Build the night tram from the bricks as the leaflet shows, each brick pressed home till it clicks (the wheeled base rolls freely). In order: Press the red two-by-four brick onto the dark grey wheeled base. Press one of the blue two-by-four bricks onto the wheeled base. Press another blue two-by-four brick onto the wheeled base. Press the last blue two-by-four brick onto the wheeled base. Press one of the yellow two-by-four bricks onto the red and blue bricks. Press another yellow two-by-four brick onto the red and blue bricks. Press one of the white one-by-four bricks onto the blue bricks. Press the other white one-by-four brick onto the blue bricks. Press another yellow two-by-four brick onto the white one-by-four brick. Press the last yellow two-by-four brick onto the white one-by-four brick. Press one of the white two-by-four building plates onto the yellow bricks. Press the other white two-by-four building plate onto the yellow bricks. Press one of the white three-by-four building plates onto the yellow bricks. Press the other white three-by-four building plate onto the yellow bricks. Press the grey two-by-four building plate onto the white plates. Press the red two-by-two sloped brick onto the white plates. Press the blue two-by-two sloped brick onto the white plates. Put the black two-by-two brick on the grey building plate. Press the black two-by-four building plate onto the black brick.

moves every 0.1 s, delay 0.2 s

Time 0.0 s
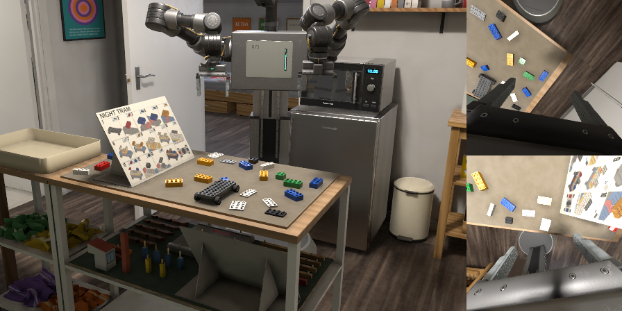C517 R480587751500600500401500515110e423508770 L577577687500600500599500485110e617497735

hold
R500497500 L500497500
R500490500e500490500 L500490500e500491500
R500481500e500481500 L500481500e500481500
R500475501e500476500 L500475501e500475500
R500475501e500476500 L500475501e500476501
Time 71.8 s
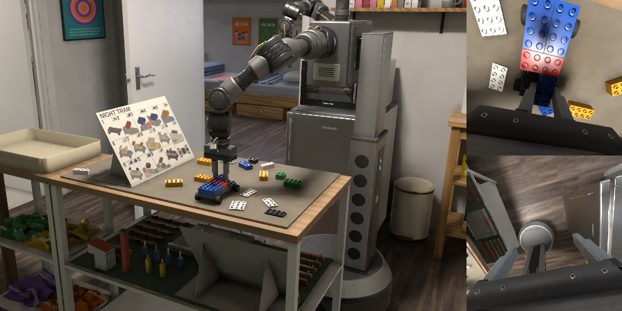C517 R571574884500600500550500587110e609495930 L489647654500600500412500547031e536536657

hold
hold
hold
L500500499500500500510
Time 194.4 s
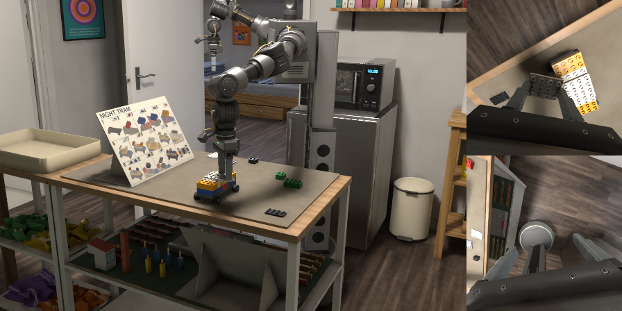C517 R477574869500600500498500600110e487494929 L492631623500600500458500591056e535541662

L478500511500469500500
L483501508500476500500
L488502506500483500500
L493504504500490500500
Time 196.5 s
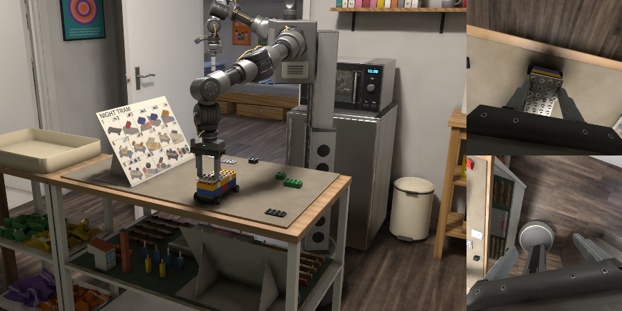C517 R477574869500600500498500600110e487494929 L479635629500600500413500549056e521546668

L502501500
L503501499
hold
L501502499
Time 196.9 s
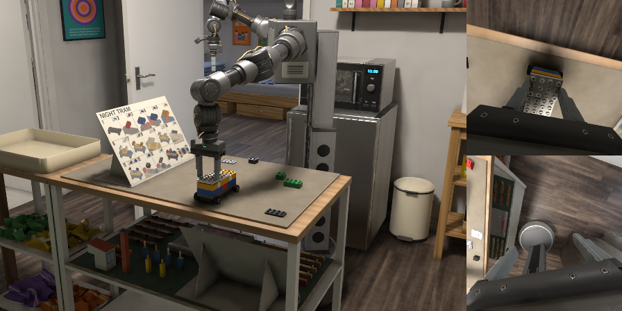C517 R477574869500600500498500600110e487494929 L480636629500600500413500550056e521546668

L500505500
L499508501
L499513500
L499518500
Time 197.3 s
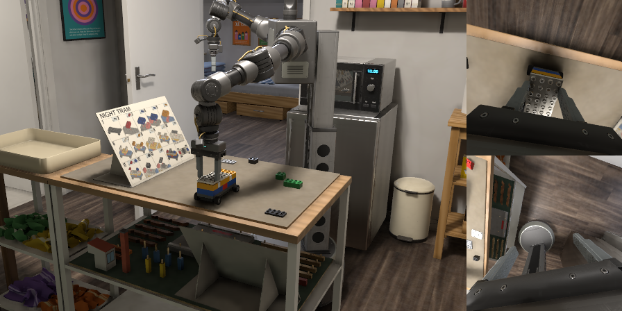C517 R477574870500600500498500600110e487494929 L480636629500600500413500549056e522546668

L499517499
L499516499
L499509498
L499505499
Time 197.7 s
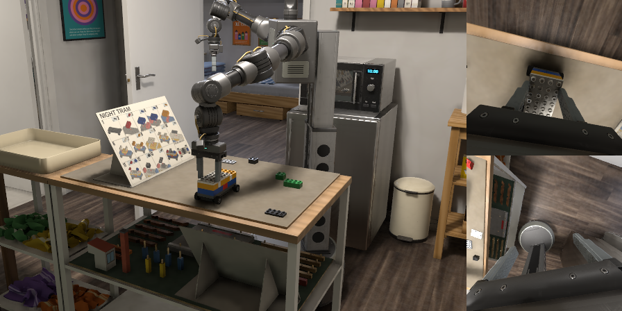C517 R478574870500600500498500600110e487494929 L480637630500600500413500549056e520548669

L499502499
L500499500
hold
hold
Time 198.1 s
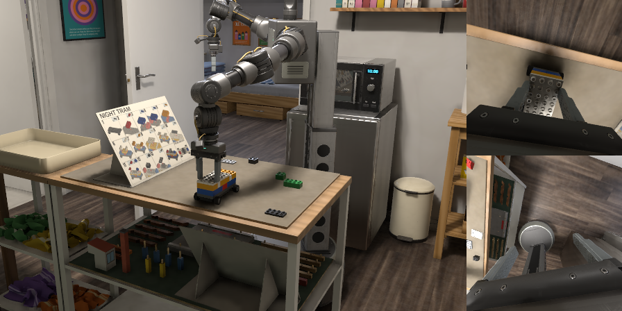C517 R477574869500600500498500600110e487494929 L479637629500600500413500549056e521547668

hold
hold
L500499500500500500510
L500499500500500500507
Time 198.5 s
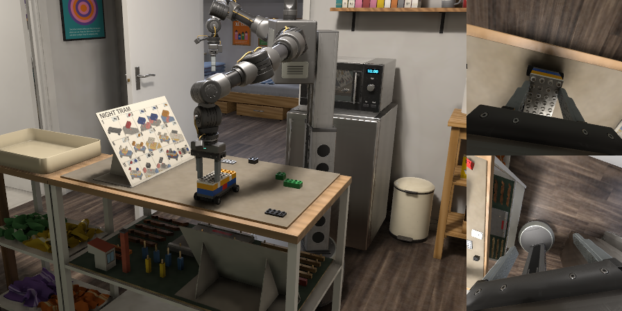C517 R477574869500600500498500600110e487494929 L479637629500600500413500549056e521547668

hold
hold
hold
L500497501
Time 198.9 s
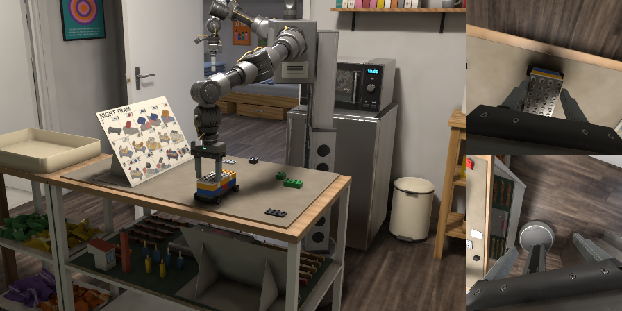C517 R477574869500600500498500600110e487494929 L479637629500600500413500549063e521547668

L500494501
L500489501
L500486502500501500509
L500488509500504500500
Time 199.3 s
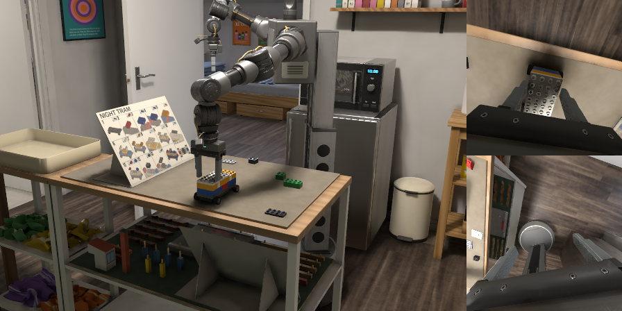C517 R477574869500600500498500600110e487494929 L480635629500600500413500549063e522546668

L500494517500506500500
L500498528500510500500
L500499538500514500500
L500500549500519500500
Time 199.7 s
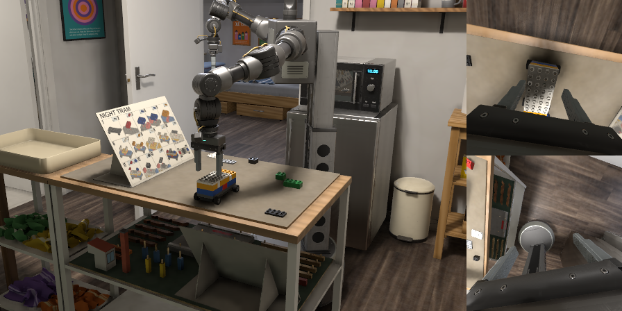C517 R477574869500600500498500600110e487494929 L479632634500600500416500554072e527543665

L500500558501522500500
L500500564501523500500e510496497
L500500566501524500500e502496499
L499500567501525500500
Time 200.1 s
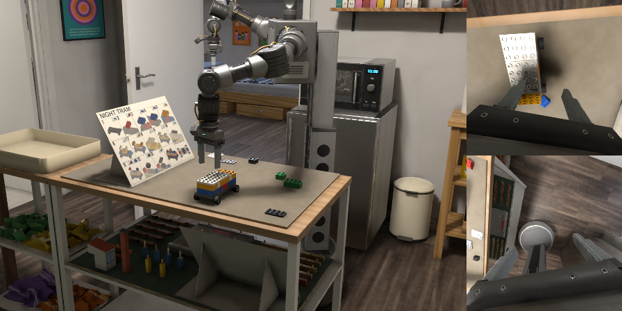C517 R477574869500600500498500600110e487494929 L480632654500600499434501575072e535542662

L499500567501525500500
L500500567501525499500
L500501567501525499500
L500501567501525500500e469501512
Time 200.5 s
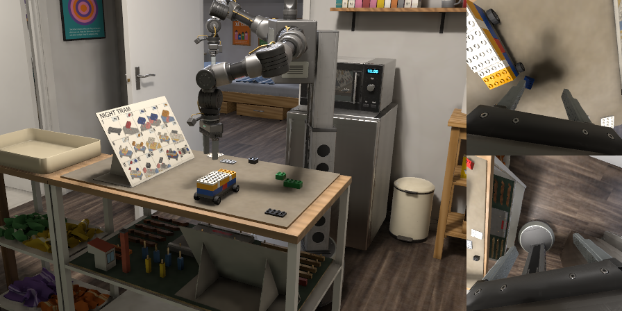C517 R477574869500600500498500600110e487494929 L480631681499600499463500593072e534541662

L500500567500525500500e462493515
L500499567500525500500e454489521
L500500566500525499500e450489526
L500500566501524499500e448490532
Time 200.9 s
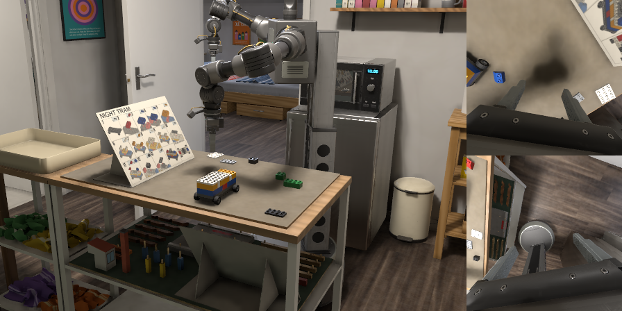C517 R477574869500600500498500600110e487494928 L480632708499600499497501600072e522542667

L501500566501524500500e447491539
L501504563500524500500
L501510560500523500500
L501519554500520499500
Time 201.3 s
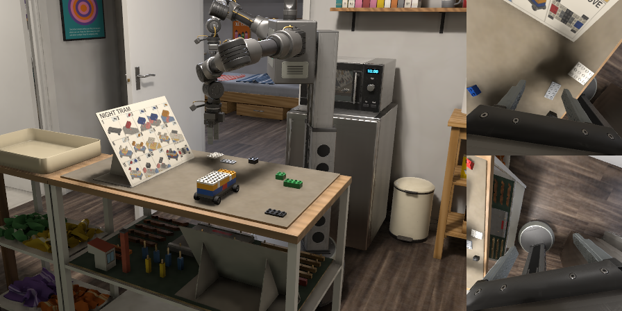C517 R477574869500600500498500600110e487494928 L481632734499600500531500595072e501538680

L501526545501516500500
L501529533501512500500
L501527521501508500500
L500521512500505500500
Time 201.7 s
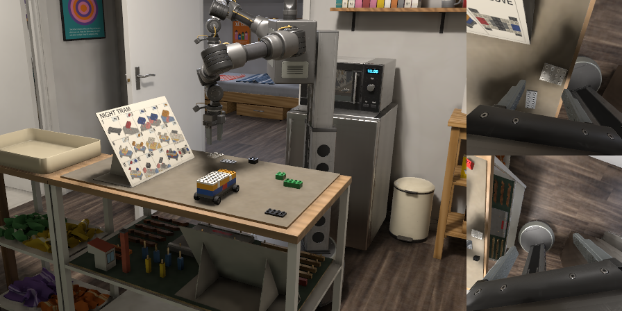C517 R477574869500600500498500600110e487494928 L481640755500600500554500584072e486544698

L500514505
L500507501
hold
hold
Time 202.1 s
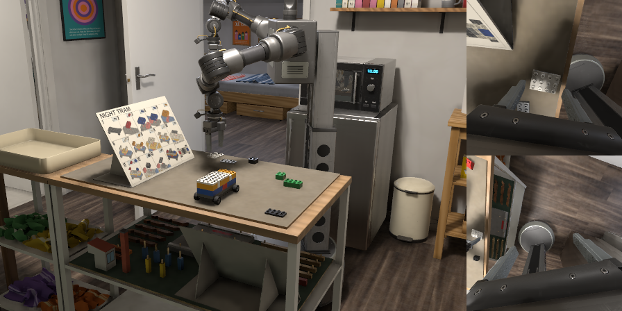C517 R477574869500600500498500600110e487494929 L481648759500600500560500580072e483552705

hold
hold
L501503500
L501506501
L501510500
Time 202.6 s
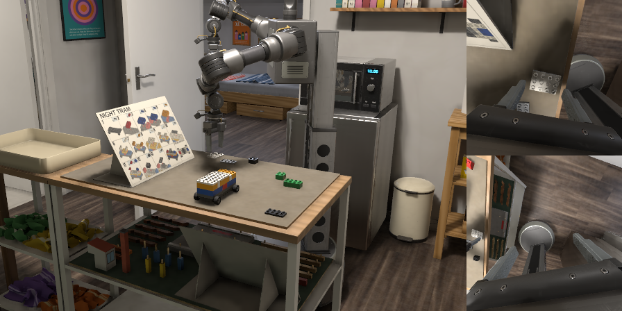C517 R477574869500600500498500600110e487494929 L481648759500600500559500580072e483552705

L500511500
L500511500
L500509500
L500506500
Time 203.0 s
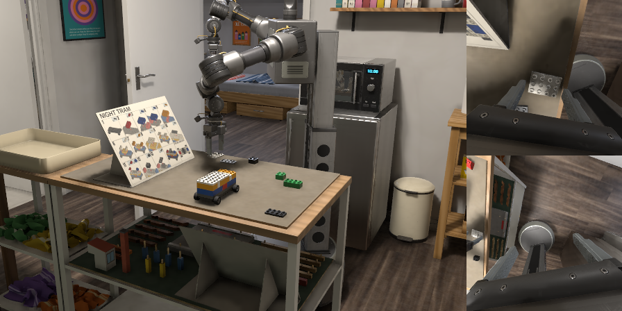C517 R477574869500600500498500600110e487494929 L482652759500600500559500580072e484555705

L500503501
hold
hold
L500500500500499500474
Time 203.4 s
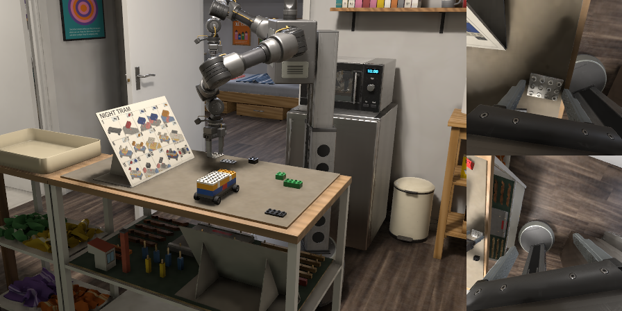C517 R477574869500600500498500600110e487494929 L482654759500600500559500580072e484557706

hold
hold
hold
hold
hold
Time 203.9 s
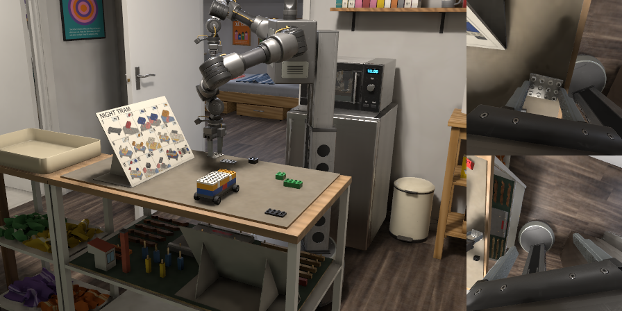C517 R477574869500600500498500600110e487494929 L482654759500600500559500581057e484557706

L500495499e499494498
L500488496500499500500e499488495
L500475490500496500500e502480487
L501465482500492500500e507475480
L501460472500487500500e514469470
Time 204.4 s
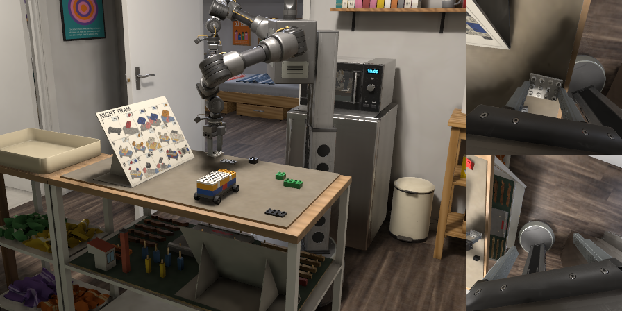C517 R477574869500600500498500600110e487494929 L482651758500600500558500582056e484555705

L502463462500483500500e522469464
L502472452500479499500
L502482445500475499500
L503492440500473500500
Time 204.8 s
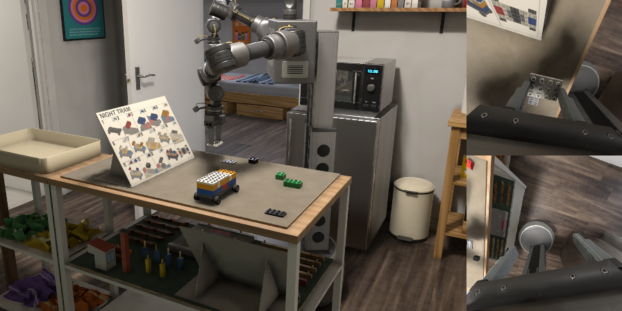C517 R477574869500600500498500600110e487494929 L482636746499600500541500591047e489543694

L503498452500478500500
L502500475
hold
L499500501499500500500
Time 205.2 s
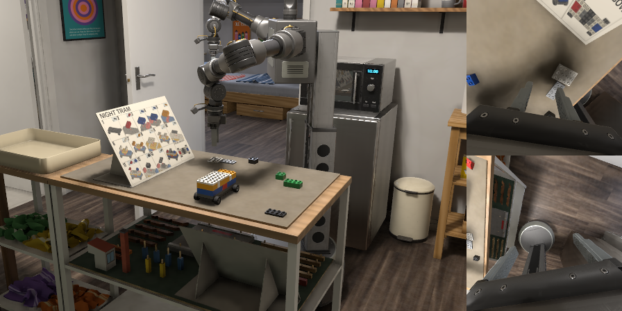C517 R477574869500600500498500600110e487494929 L483633725500600501509499600046e506539676

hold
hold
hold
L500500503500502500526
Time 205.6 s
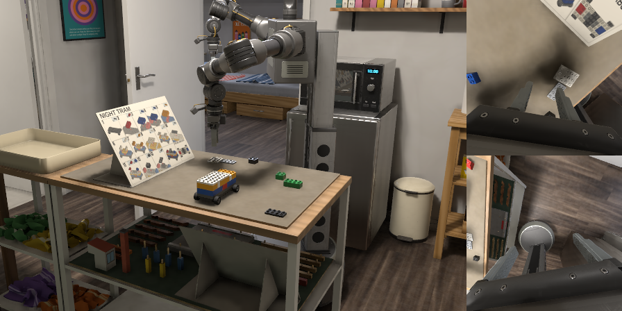C517 R477574870500600500498500600110e487494929 L482633725500600500509500600046e507539676

L499501509500504500500
L499504518500507500500
L499509525500510500500
L499517529500513500500
